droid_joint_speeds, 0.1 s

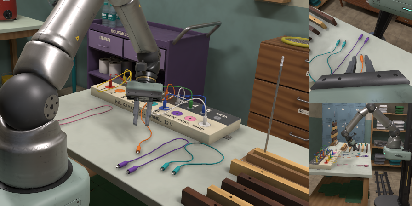R joints -21 44 -7 99 -10 75 -16, 444 64 92, -51 -39 -77, -60 80 -1, 24. Torso joints 510. Camera -323 -643 573, 70 60 -37, 67 -74 6

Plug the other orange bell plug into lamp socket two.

[-0.10, 0.45, -0.02, -0.16, -0.13, 0.11, 0.07, 0.78, 0.001]
